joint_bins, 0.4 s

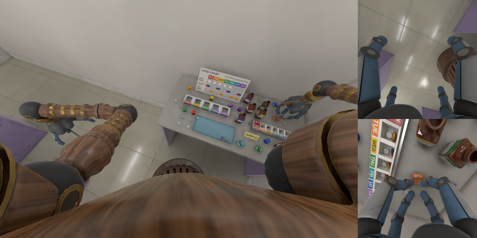R joints 89 93 -127 83 99 -54 39, 454 -786 72, 0 0 -100, 66 -75 0, 31, tips 0 -25 179, 25 0 178, 0 26 179, -24 1 178. L joints -7 48 87 105 -49 -102 42, 436 651 72, 0 0 -100, 69 -73 0, 195, tips 0 110 179, 110 0 179, 0 -110 179, -110 0 179. Torso joints 415. Camera 97 -7 838, 44 -3 -90, -8 -100 0

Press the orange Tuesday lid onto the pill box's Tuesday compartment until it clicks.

128 129 128 129 129 128 128 42 128 128 128 128 128 128 128 128 128 128 128 128 128 128 128 128 128 128 128 255 128 128 128 128 128 128 128 128 128 128 128 128 127
